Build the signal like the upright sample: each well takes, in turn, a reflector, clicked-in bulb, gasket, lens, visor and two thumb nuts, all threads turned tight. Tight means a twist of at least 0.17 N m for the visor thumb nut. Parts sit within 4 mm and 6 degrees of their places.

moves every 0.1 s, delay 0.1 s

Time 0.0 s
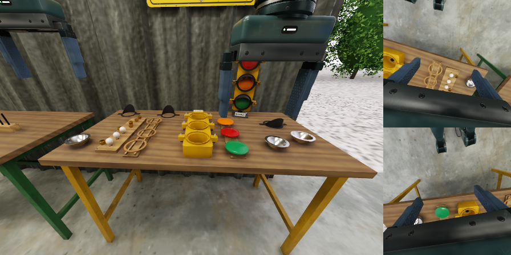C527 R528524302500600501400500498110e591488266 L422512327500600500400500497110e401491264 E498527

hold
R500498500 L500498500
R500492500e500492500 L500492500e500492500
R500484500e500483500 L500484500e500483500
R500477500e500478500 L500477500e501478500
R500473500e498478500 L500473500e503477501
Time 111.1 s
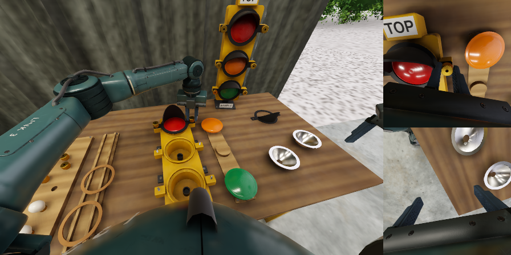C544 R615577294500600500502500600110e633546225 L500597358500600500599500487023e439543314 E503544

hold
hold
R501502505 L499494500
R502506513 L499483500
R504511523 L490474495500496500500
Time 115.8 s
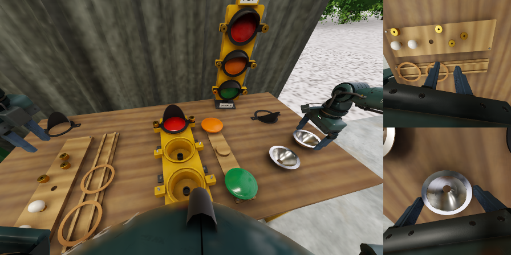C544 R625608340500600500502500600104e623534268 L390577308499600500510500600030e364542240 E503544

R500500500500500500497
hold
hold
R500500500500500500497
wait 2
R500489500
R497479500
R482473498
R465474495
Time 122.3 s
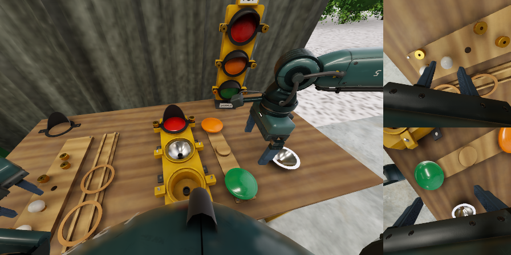C544 R549580308500600500502500600110e612513274 L388601277500600500543500590046e371545204 E503544

R552494489
R552495490500501499500
R553495490
R553496489
R553496489
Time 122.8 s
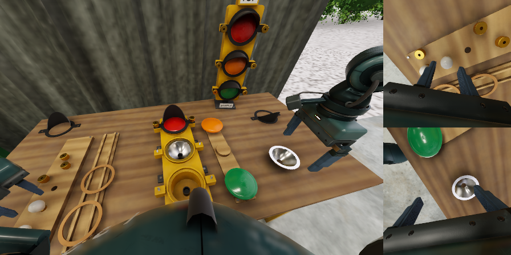C544 R577577302500600500502500600110e628525251 L388601278500600500543500590046e371547204 E503544

R554496490
R554497490 L500500500500501500500
R552499490
R550500491
R540503493
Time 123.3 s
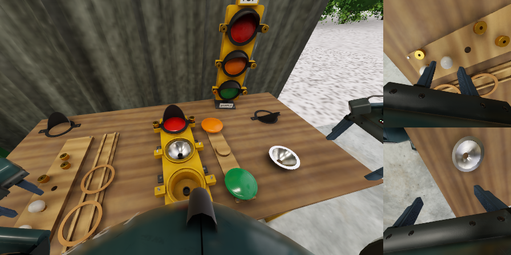C544 R605576295499600500503500600110e633540230 L388601278500600500544500590046e371547204 E503544

R528505495
R515504497
hold
hold
hold
hold
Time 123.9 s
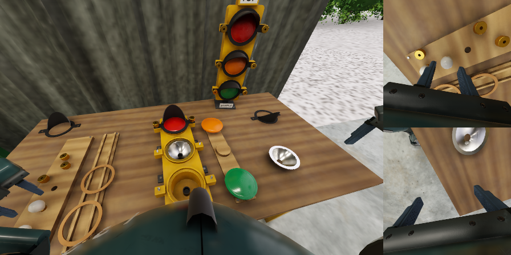C544 R615578293500600500503500600110e633545224 L388601278500600500544500590046e371547204 E503544

L500505500
L501510499
L501513499
L501515499
L500514500
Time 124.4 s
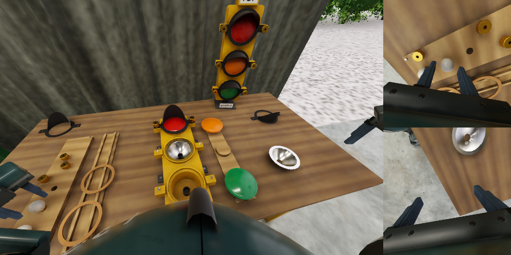C544 R615578293500600500503500600110e633545224 L388605277500600500544500590046e371546204 E503544

L500511501
L500506500
hold
hold
L500500500500500500494
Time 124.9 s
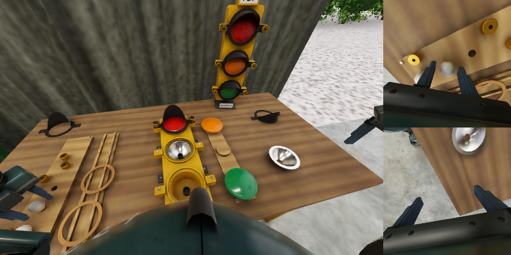C544 R615578293500600500503500600110e633545224 L388609277500600500544500590046e371545204 E503544

hold
L500500500500500500494
L500500500500500500494
L500500500500500500494
L500500500500500500494
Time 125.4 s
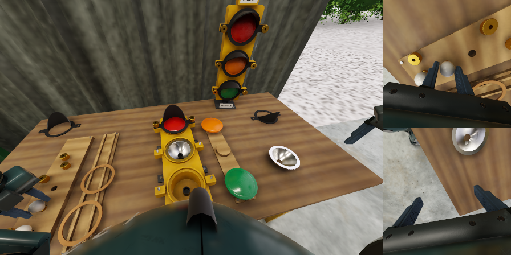C544 R615578293500600500503500600110e633545224 L388609277500600500544500590032e371545204 E503544

L500500500500500500494
hold
L500500500500500500494
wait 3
L500489500
L502478502e500504501
L513473510
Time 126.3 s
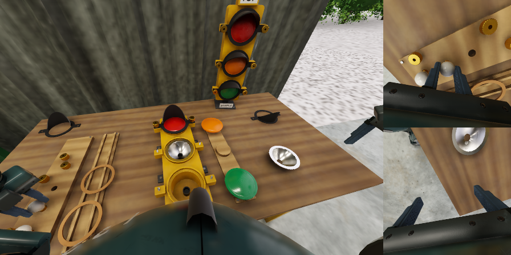C544 R615578293500600500503500600110e633545224 L388608277500600500544500590029e371545204 E503544

L526474519
L535477525499500500500
L539481527
L542484527
L543486526
